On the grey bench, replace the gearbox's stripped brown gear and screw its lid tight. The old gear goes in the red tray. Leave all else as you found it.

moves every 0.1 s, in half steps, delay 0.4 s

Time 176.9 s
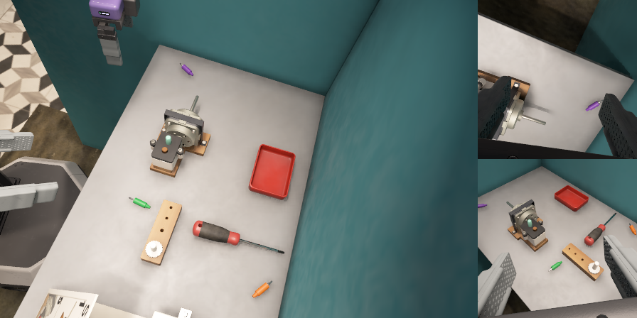C562 R449624304575553539555481419094e363634223 L462645384500600500507500600094e391571425

hold
R500496500 L500496500
R500482500e500484500 L500484500e500484500
R500464500e500466500 L500466500e500466500
R500446500e502448500 L500446500e498450500
R498438500e504442500 L500436502e498446500
R500438500e504442500 L500436502e498446500
R500442502e502444500 L500442500e498446500
R500446502e500446500 L500446500e500446500
R500448500e500446500 L500448500e500446500
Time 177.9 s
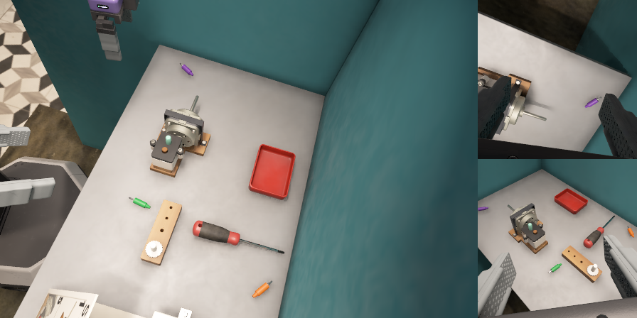C562 R449617304575553539555481419094e364627223 L462639384500600500507500600094e391564425

R500448500e498448500 L500448500e500446500
R500454500e496452500 L498456500e502448500
R500468500e494462498 L500470500e504456500
L500486500
R500496500
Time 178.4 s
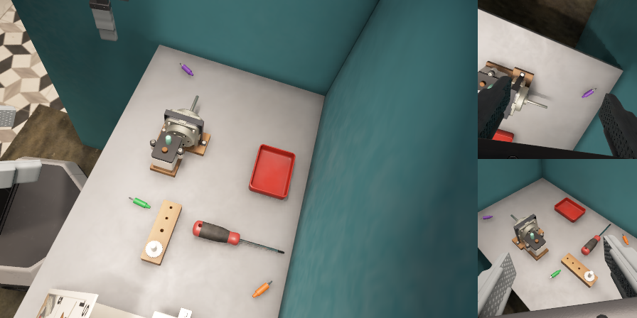C562 R449605304575553539555481419094e364615223 L462626384500600500507500600094e391553425

hold
hold
hold
R524510495500504502466
R552522490500508504500
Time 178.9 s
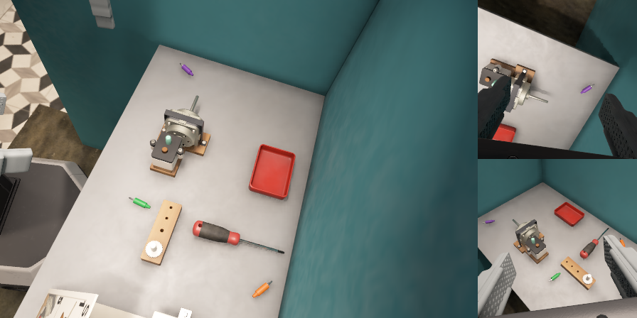C562 R449600304575553539555481419094e363611223 L462622384500600500507500600094e391547425

R586538485502514506500
R607546482502518508500
R619552480502520508500
R623552478502520508500
R621552478502520508500
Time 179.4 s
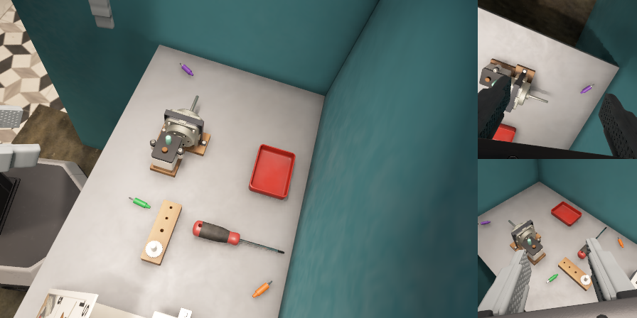C562 R456603302576554536552483417060e367609223 L462621384500600500507500600094e391547425

R621552476504522508500
R623554476502522508500
R623556478502522508500
R621558480502522510500e583492537
R617562482504524510500
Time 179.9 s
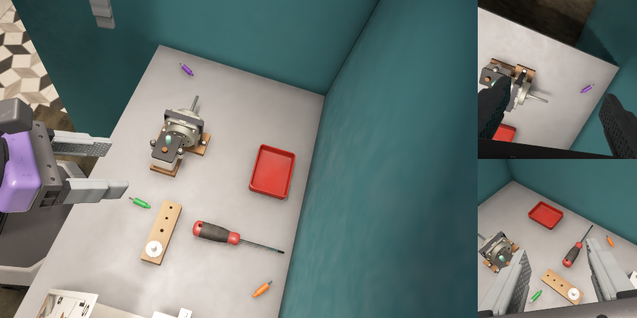C562 R481614298576559527541488410060e381603227 L462621384500600500507500600094e391547425

R611572484504526510500
R604584488504530512500
R592598495504534514500
R580608501505536516500
R562616510505540516500
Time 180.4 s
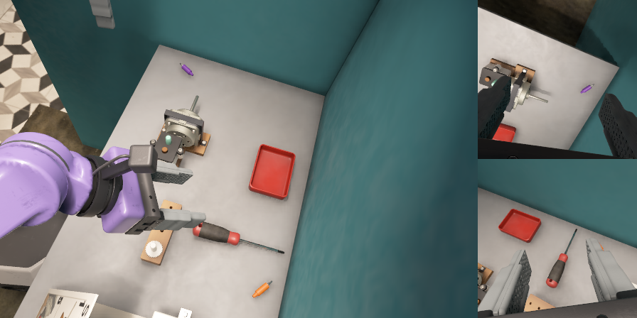C562 R507627293575564516526493404060e399601235 L462622384500600500507500600094e391547425

R549622514505542516500
R531626519505542518500
R519622521505540518500
R509606522504534514500
R505582518504528510500
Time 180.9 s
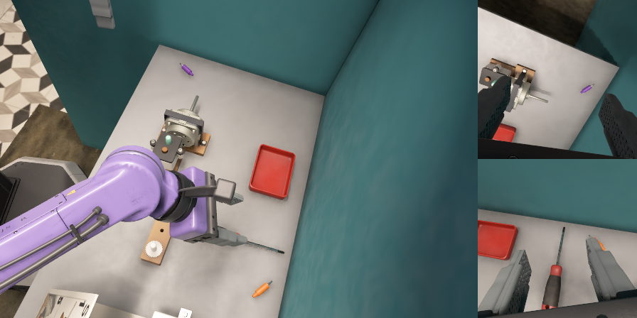C562 R523650293568573499501498400060e415604248 L462622384500600500507500600094e391547425

R500550510502516506500
hold
hold
R500500500
hold
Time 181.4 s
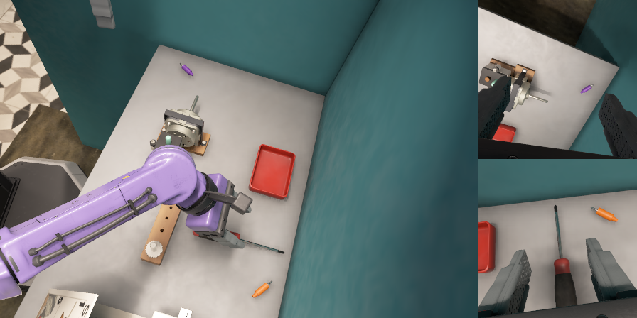C562 R526671297559580487478500403060e425610259 L462622384500600500507500600094e391547425

hold
R500522502500500500492
R500544502
R500566502
R500574502
R500570502
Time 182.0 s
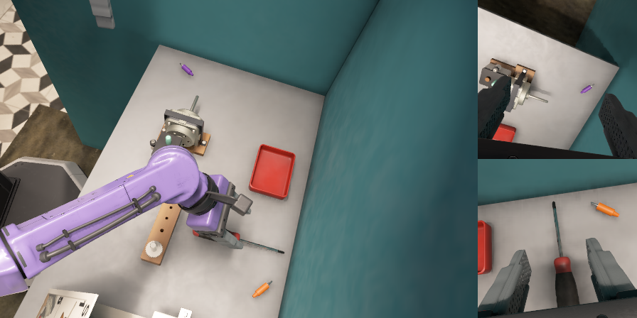C562 R526672297559580486477500403052e425611260 L462622384500600500507500600094e391547425

R498560502
R500548502
R498542500
R500526500500500500500
R498514500
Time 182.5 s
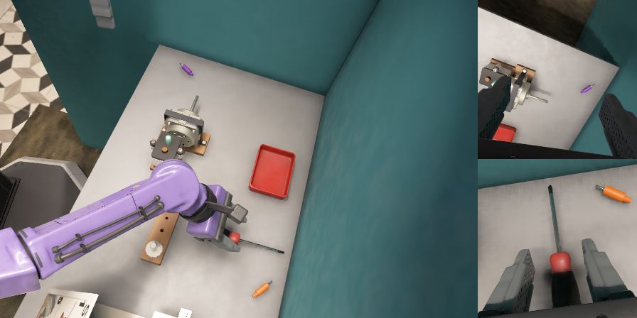C562 R526686298558580486477500403052e427617262 L462622384500600500507500600094e391547425

R500502500
R500500500500500500460
R500500500500500500460
R500500500500500500460
R500500500500500500474
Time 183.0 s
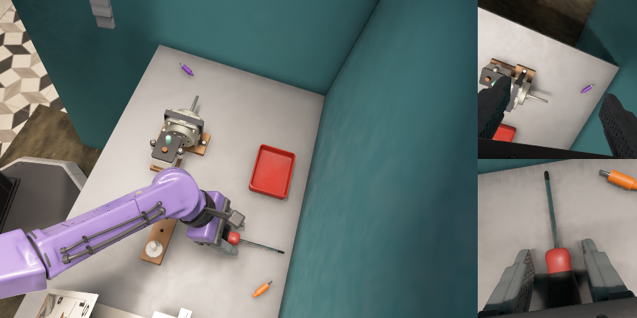C562 R526692298558580486477500403052e427620263 L462622384500600500507500600094e391547425

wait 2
R500474500 L507500486500508494461e508506508
R500444500 L517500469498516488500e521510515
R500408500502502500500 L528500449497524482500e535516521
R496390502504504504500 L534498437497530478500e545518522
R490382504510508508500 L537498429497534474500e547520516
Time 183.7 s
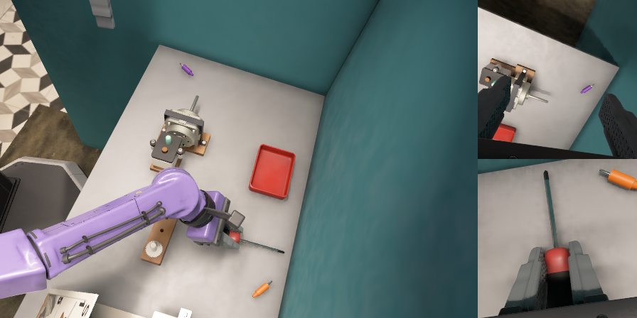C562 R526692298558580486477500403026e427620263 L462622384500600500507500600094e391547425

R482386507516514511500 L539496425495536474500
R474406509523520515500 L539496425495536472500
R470430511527524519500 L539496423495536472500
R468448513529526521500 L537498423495536472500
R468458513531526521500 L537496423495536472500
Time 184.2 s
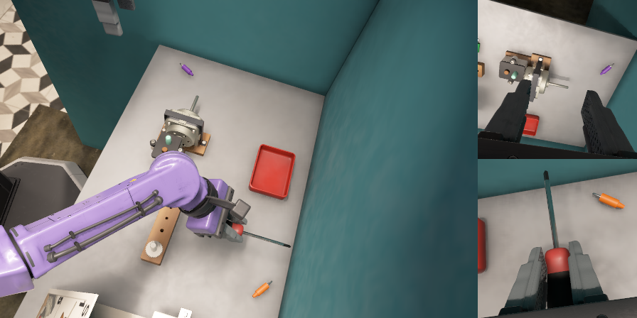C562 R525672298556582487474503403026e425610260 L468622372514599497526499596055e400551428

R470460513531526519500 L537498425495536472500
R470460513531526519500 L535496423495536472500
R469460515531526521500 L533496423495536472500e527514479
R469460515531526521500 L531496423495536472500
R469460515531528521500 L531496425495536472500
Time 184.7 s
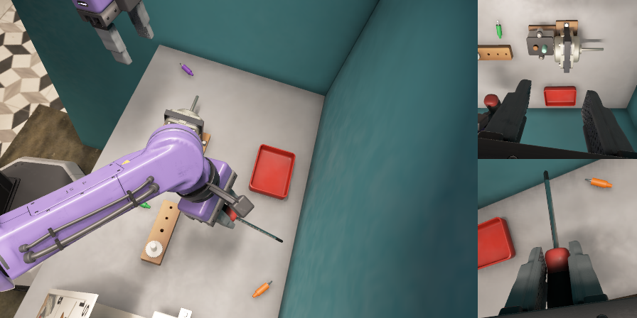C562 R519658300543590496456517412026e424605259 L476621356531594488550495586055e404553423

R471458515531526521500 L531496425495536472500
R471458515531526521500 L529496425495538472500
R470458513531526519500 L527496423495536472500
R470460513529526519500 L527496425497536474500
R472462513529524519500 L525496429497534474500
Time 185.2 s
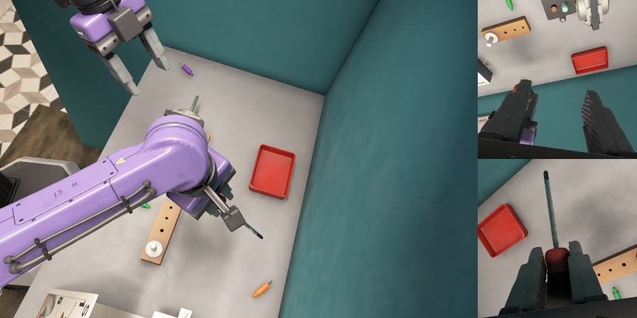C562 R513650303531595510437528428026e422603257 L483620340544587475569486571055e410556418

R476466511525520517500 L522496441497530478500
R482474511518516513500 L516498453495522482500
R488484508510510508500 L509498472498514490500
L504498488498506494500
L500498498
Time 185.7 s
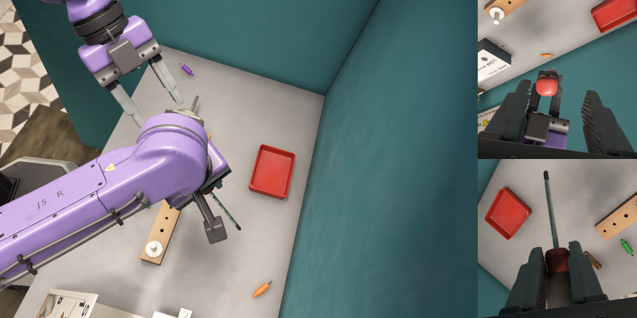C562 R507641306521594526421532448026e421602255 L489619324551577461581473552055e415560413

hold
hold
L510514494
L520526487500502502500
L527538479
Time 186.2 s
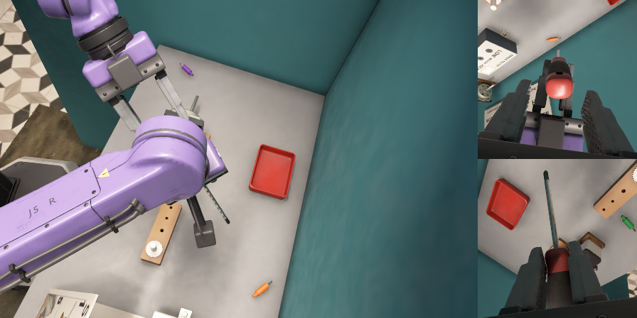C562 R505639308518593531417531455026e420602255 L491619319552573455583469546055e416561411

L529538477
L529540475
L527538477
R498498500 L525536479e523530475
L521532481e519528479
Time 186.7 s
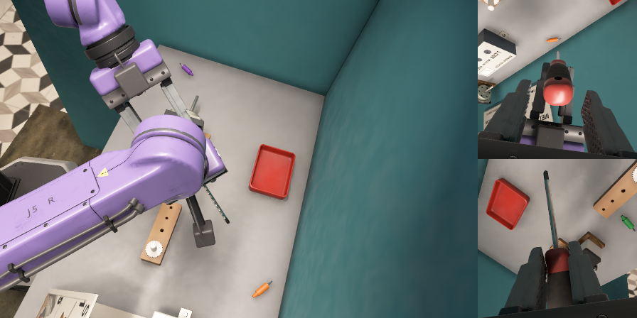C562 R505639308518593531417531454026e420602255 L493622317551573455584469545055e419563409

L516522487e513520486
Le506510492
hold
L498500500500500498460
L498500500500500498460
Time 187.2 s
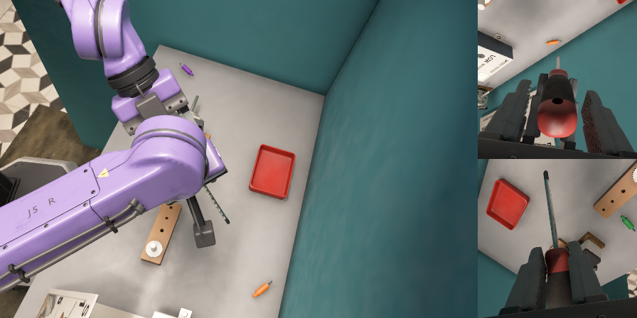C562 R505639307518593531417531454026e420602255 L499631312551574455584469545055e425571403

L498500500500500500460
hold
hold
hold
R500498500500500500534
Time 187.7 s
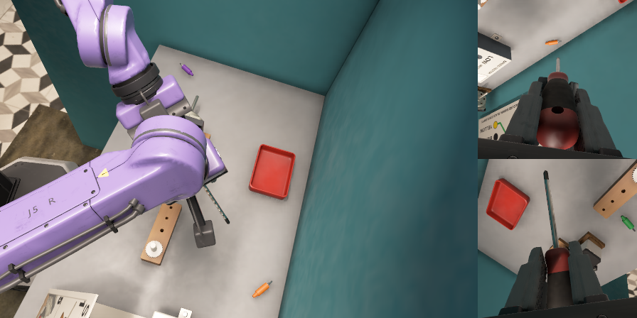C562 R505639307518593531417531454026e420602254 L500632311551573455584469545033e425571402

hold
R500500500
hold
R496488496
R492462488
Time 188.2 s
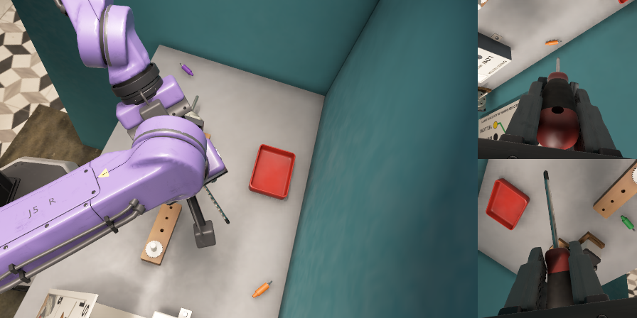C562 R505639307518593531417531454055e420602255 L500632311551573455584469545033e425571402

R485438479500496498500 L496498506502504500500
R483424473498490494500 L490498512508512502500
R481436473494480488500 L483498523516520505500
R485466481489472484500 L477498533522528507500
R490496488487466480500 L473498539524534509500
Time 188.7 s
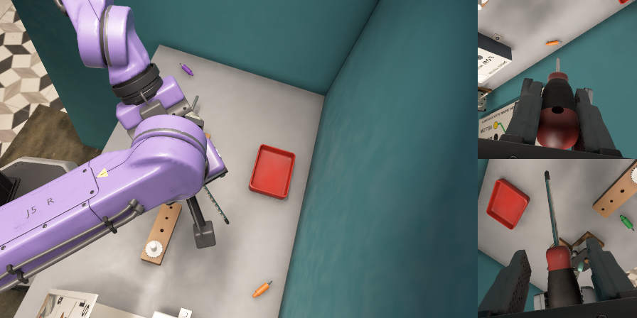C562 R504636306518593531417531454060e419600254 L500632311551573455584469545033e425571403

R494512492487462480500 L473498541526538509500
R494514494487460478500 L471498541526538509500
R492514494487460480500e489516480 L471498541528538509500
R492514494487460478500 L470498543528538509500
R492514492487460478500 L472498543528538511500
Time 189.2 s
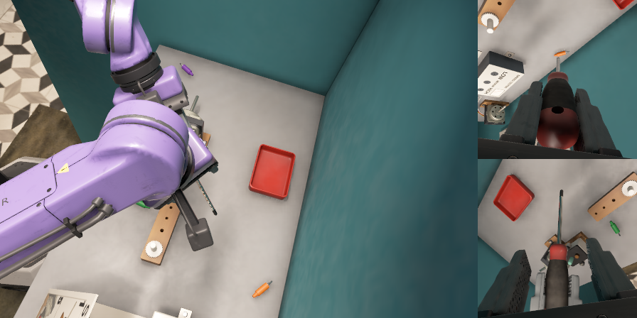C562 R501627302522593529429536439060e415597250 L496632317540581457591468525033e428573410

R494514492487462478500 L472496545528538511500
R494514492487462480500 L472498545528538511500
R492514494489462480500 L472496545528538509500e508510506
R492514494489460478500 L472498545528538509500
R492514496487460478500 L472496545528538509500
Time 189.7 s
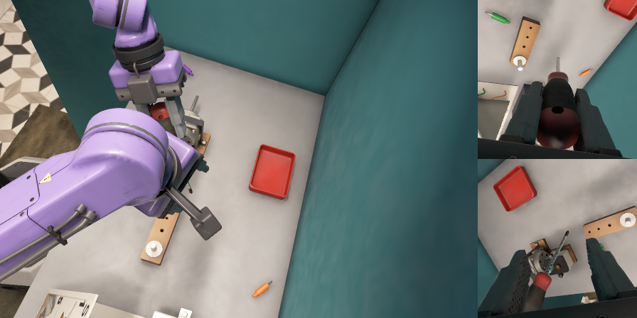C562 R500630300528592527457538418060e412600246 L490632326524591466596472493033e431575414

R492514494487460478500 L474496545528538511500
R492514494487462478500 L474494545528538511500
R492514494487462478500 L474496545528538511500
R492514494487462478500 L475496541524534509500
R492514496487460480500 L481496535520528507500
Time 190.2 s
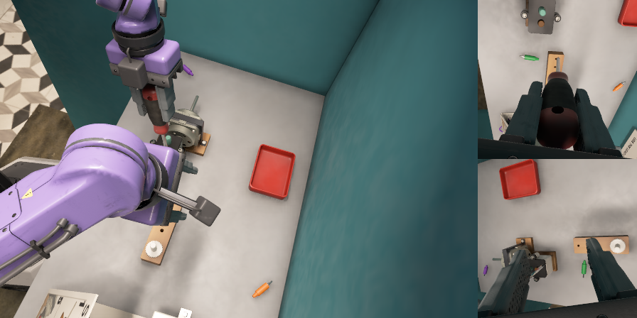C562 R498633299535590528488534407060e408602241 L484631336510598481591484462033e431577415

R492514494487460480500 L487498524514520503500
R492512496487460480500
R492514494487462478500
R492514496489462478500
R492514494489462478500
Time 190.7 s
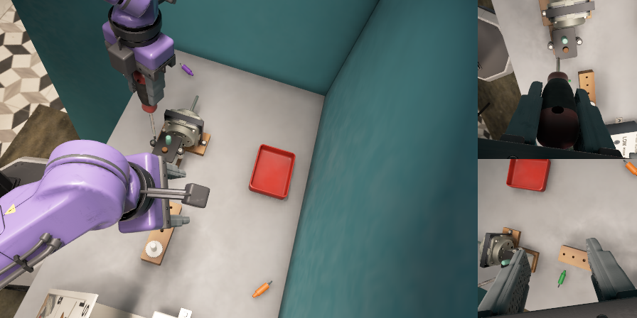C562 R496636298540587530520524405060e404605238 L479630344500600497579498439033e431576415

R492512496487462480500
R492510496489464482500 L500498502
R494510498491470484500
R496508498494480490500
R496504500496490494500
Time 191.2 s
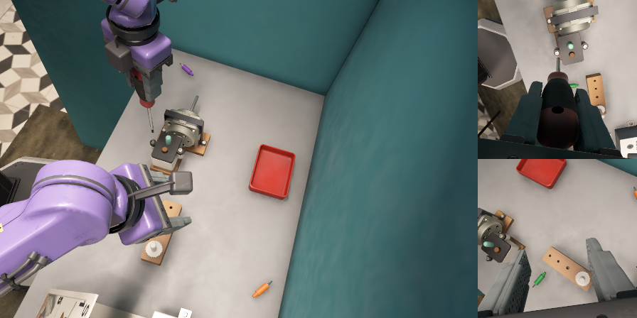C562 R495639297544583535549510414060e400607234 L479630345500600500577500436033e431576415

R498500500
hold
hold
L496522498
L496544498
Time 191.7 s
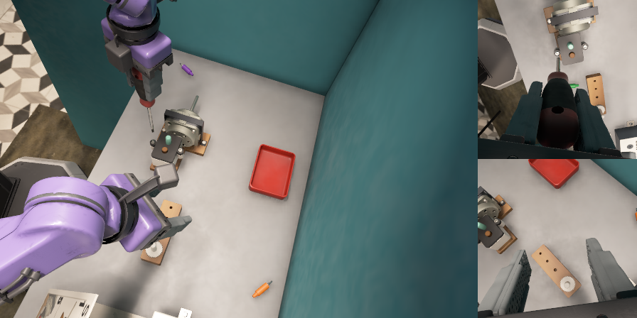C562 R494641296545581537564500423060e398608233 L479630345500600500577500436033e431576415

L496552498
L498544500
L498534502
L498528500500492502500
L500518500502454500500e500500492
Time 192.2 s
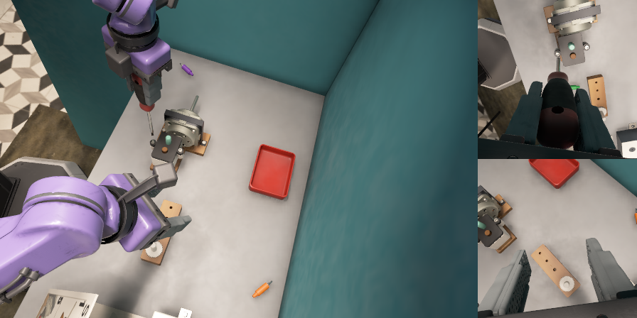C562 R494641296545581537564500423060e398608233 L479636345500600500577500436033e432577415

L502508498502410500500
L502506498500376500500
L504504498500362500500
L504506500500360500500e473468467
L504506500502358502500
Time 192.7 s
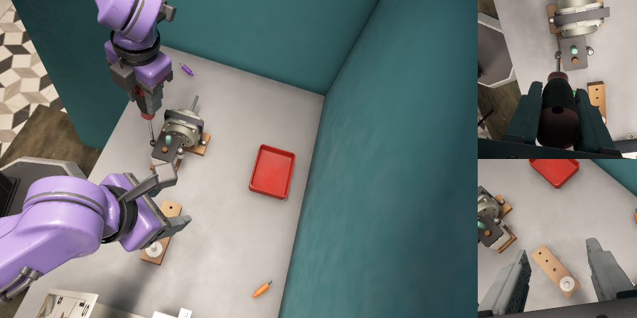C562 R494640296545581537564500423060e398608233 L478641345500600500589500454033e432578415

L504506502502358502500
L504506502502358502500
L502506504502360500500e471476461
L502506504502360500500
L500506504502360500500
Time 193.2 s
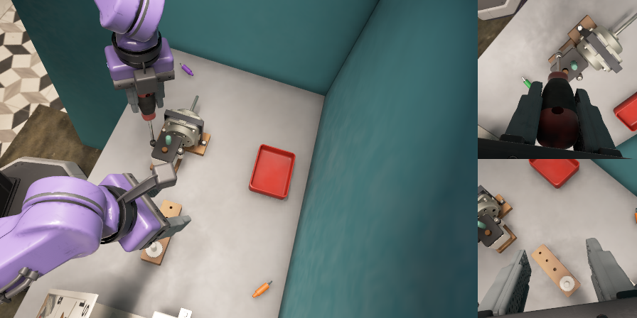C562 R494641296545581537564500423060e398608233 L479641345500600499585500552033e426571408

L500506504502358502500
L500506504502358502500
L500504504502360500500e479492469
L500504504502360500500e485494481
L498504504502368500500e494496492
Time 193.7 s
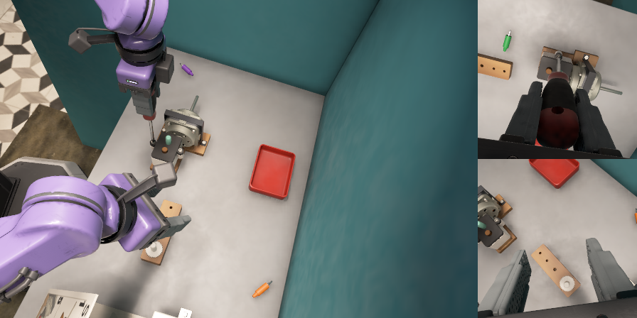C562 R494641296545581537564500423060e398608233 L480641345500600499499501600033e419566400

L498504504502404500500
hold
hold
hold
hold
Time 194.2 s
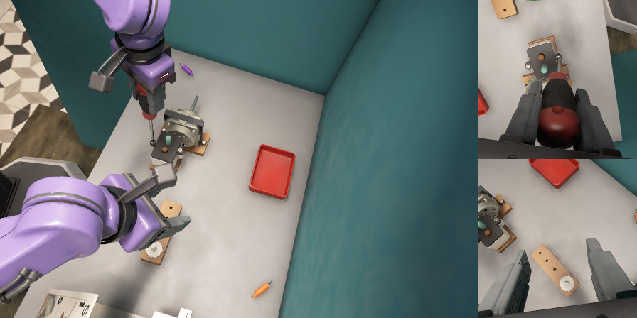C562 R494641296545581537564500423060e398608233 L480641346500600499417500556033e416564396

L500498502
L500494502500508502500
L500492500500544502500
L500492498500588500500
L500496498500622500500e529512535
L500498496500634500500
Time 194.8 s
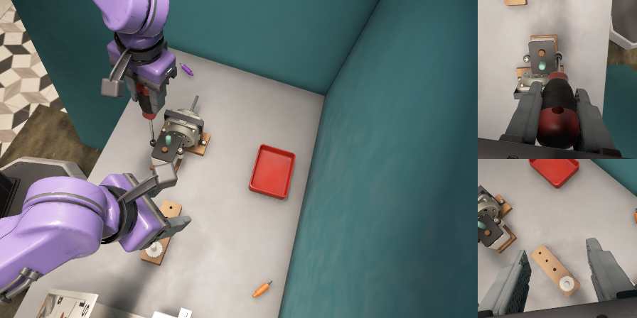C562 R494641296545581537564500423060e398608233 L480641346500600500414500550033e415564396

L500500496500636500500
L500500496500636500500e533522539
L498498496500636500500
L496498498500636500500
L496498498498636500500
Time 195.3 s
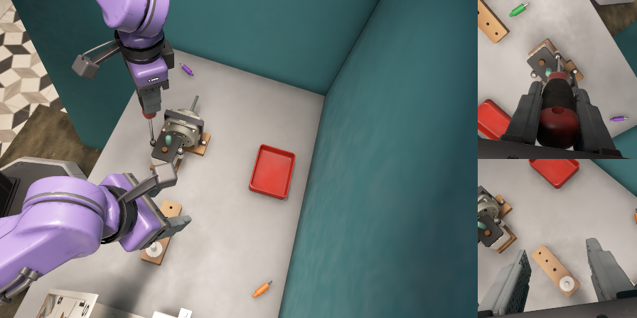C562 R494641296545581537564500423060e398608233 L480640346500600500476500597033e421566402

L496500500500636502500e531534535
L496500498500636502500
L498500500500638500500
L498500500498638500500
L496500500498638500500e527538527
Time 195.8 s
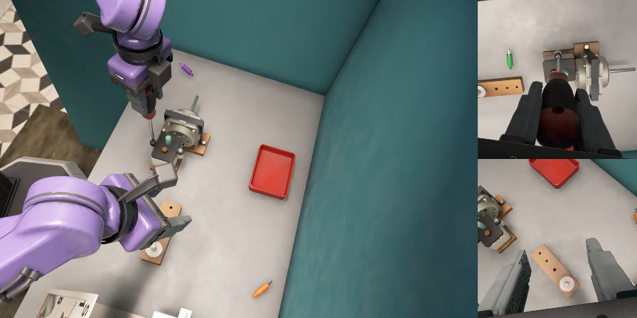C562 R494641296545581537564500423060e398608233 L479640345500600500569500572033e427571409

L494500502500636500500
L496500502500628500500
L498504502500592500500
L500510502500542500500e512520508
L500510500500470500500e500500498
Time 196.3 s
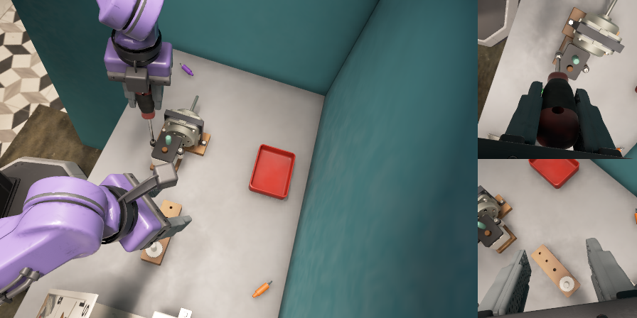C562 R494641296545581537564500423060e398608233 L479640345500600500598500479033e433579415

L500506498500414500500e490480488
L502502498500378500500
L502502498502366500500
L504502500502362500500e475464473
L504502500502362500500
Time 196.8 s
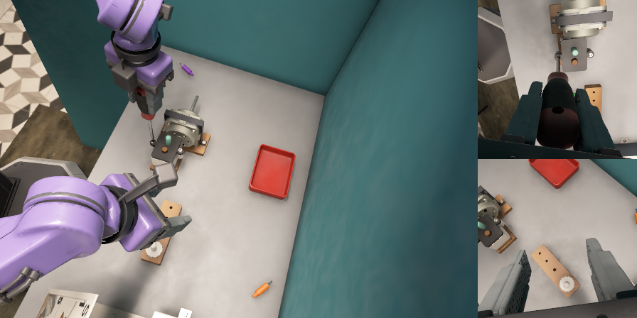C562 R494641296545581537564500423060e398608233 L479641345500600500592500460033e435582416

L504502502502362500500
L502502504502364500500
L502502504502364500500e471472469
L502502504502364500500
R500500500 L502502504502362500500
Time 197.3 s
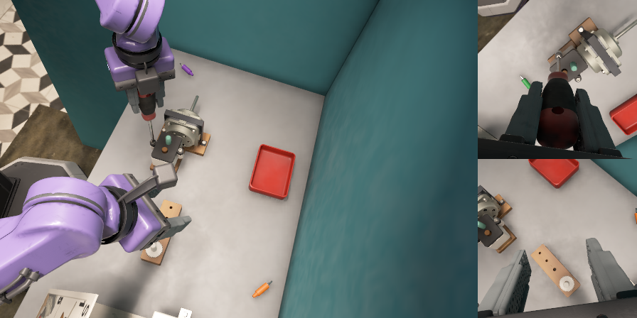C562 R494641296545581537564500423060e398608233 L479641345500600500583500556033e429574411

L502502504502362500500
L500502504502362500500e469480463
L500502504502364500500
L500502504502364500500
L498502504502370500500
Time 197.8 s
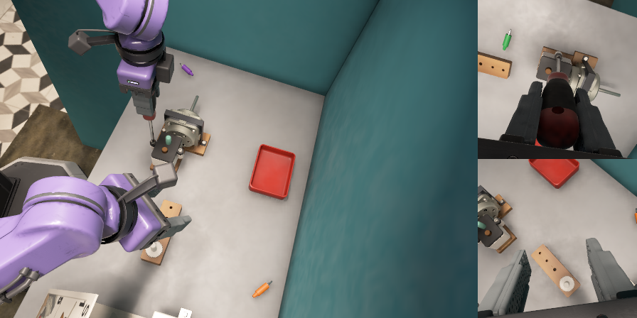C562 R494641296545581537564500423060e398608233 L480641345500600500496500600033e422568404

L498498504502408500500
L498492502502458500500
L500492500502530500500
L500492500502586500500e521508527
L500498498500622500500
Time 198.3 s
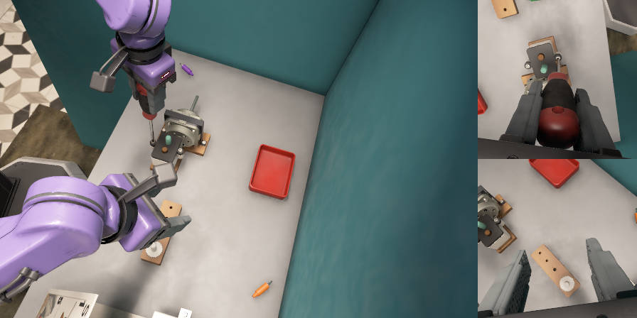C562 R494641296545581537564500423060e398608233 L480641346500600499416500555033e416564396

L502498498498634500500
L500500496498638500500
L500498496498638500500
L498498496500636500500e533524537
L498498498500636500500
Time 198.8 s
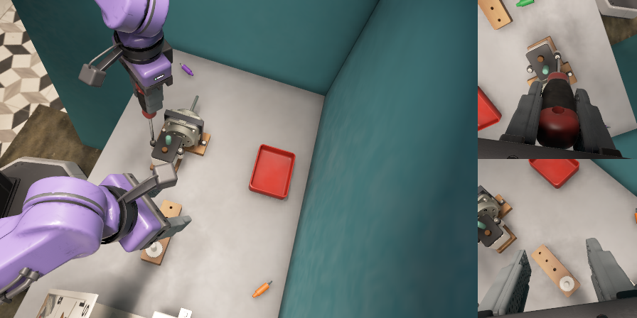C562 R494641296545581537564500423060e398608233 L480640346500600500456499590033e419566400

L498500498500636500500
L498500498500636500500
L496500498500636500500e531534531
L494498498500638500500
L496500502500638500500
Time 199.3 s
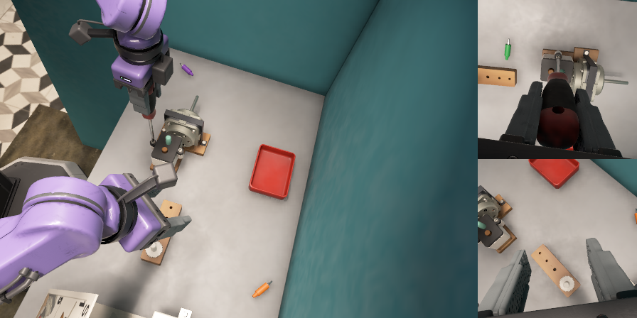C562 R494641296545581537564500423060e398608233 L480640345500600500553500585033e426571408

L496500502500636500500
L496500502500636500500e527542525
L496500502500630500500
L498506502500592500500
L500510502500540500500
